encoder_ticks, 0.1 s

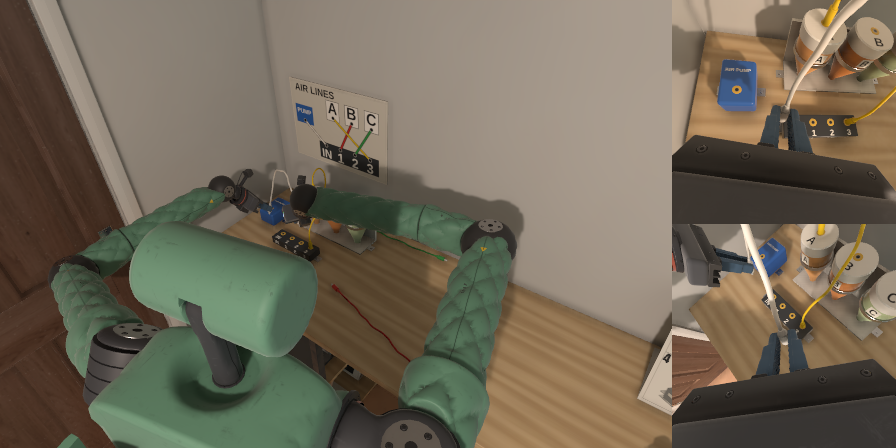R joints 87 7 -93 91 -124 58 53, 806 316 219, 48 43 -76, 66 -75 0, 12. L joints 53 63 -54 88 -98 46 -12, 922 509 143, 62 -34 -70, -47 -88 1, 12. Torso joints 717. Base. Camera -198 -292 1094, 71 34 -61, 38 -92 -6
3044,2129,985,3089,636,2710,2652,12,2649,2765,1433,3052,935,2575,1915,12,717,0,0,2048

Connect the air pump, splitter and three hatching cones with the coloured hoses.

3011,2093,987,3041,484,2674,2744,0,2617,2752,1447,3036,799,2447,2072,0,717,0,0,2048
